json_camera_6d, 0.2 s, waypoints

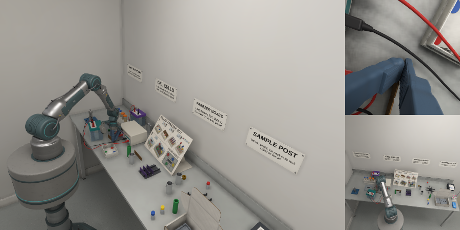R -495 214 1795, -6 96 27, -74 14 -65, 1. Base. Camera 1920, 8 -89 -45
{"arm": {"position": [-0.495, 0.214, 1.795], "rotation": [0.665, 0.236, -0.709, -0.745, 0.140, -0.652], "gripper": 0.001}, "base": [0.000, 0.000, 0.000]}

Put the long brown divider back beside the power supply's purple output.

{"arm": {"position": [-0.496, 0.215, 1.795], "rotation": [0.667, 0.231, -0.708, -0.743, 0.136, -0.655], "gripper": 0.001}, "base": [0.000, 0.000, 0.000]}
